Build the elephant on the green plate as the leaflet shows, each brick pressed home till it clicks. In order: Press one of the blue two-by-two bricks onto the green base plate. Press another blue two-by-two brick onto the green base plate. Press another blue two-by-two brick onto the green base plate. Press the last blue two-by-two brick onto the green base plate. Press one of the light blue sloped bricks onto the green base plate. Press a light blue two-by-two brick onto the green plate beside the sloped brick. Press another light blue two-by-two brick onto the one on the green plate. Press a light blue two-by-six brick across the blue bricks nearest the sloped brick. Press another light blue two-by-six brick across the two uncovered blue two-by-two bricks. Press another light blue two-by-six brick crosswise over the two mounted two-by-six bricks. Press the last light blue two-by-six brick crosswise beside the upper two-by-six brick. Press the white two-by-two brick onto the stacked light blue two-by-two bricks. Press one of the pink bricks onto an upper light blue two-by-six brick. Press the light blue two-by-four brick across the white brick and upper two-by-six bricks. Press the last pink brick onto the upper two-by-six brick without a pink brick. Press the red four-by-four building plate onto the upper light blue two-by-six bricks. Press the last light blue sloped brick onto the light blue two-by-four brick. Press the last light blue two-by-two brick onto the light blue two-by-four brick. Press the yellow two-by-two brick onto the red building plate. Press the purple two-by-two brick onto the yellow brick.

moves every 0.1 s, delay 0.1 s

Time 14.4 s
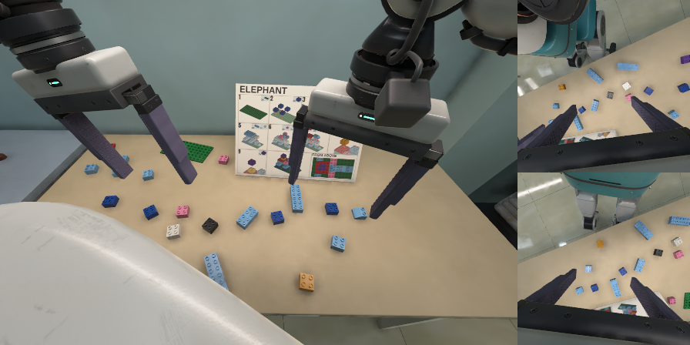C547 R532567301500600500413500549128e593510257 L458560305521598495405521522128e377515283 E530547

L503502498496496495500e496520504
L504502498496497495500e497521506
L506502498496497495500e498519506
L507502497496498495500e500518507
L507501496496499496500e502517510
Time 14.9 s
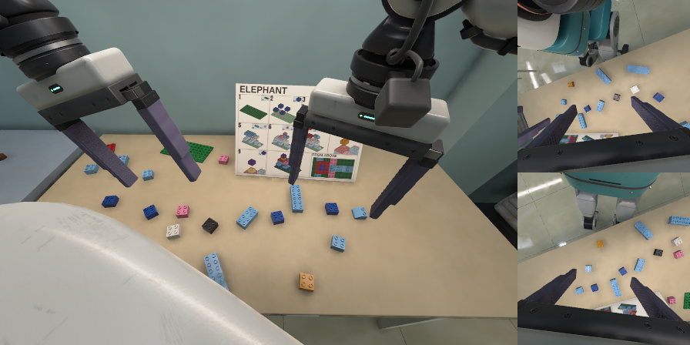C547 R532567301500600500413500549128e593510257 L461561303531594489406532514128e375526285 E530547

L508501496497499497500e503517513
L508501496497500498500e505515515
L508501496497501499500e506510515
L509501496497501499500e506508514
L508500496498501500500e506506515
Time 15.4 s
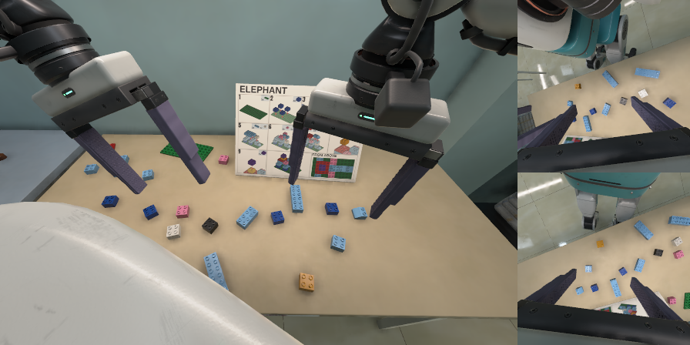C547 R532567301500600500413500549128e593510257 L465561301534593484408536513128e377532291 E530547

L507500497499501501500
L507500497499502502500
L506500497500502503500e509499515
L505499498500501503500e510498514
Re500499499 L503500498501500504500e508492510
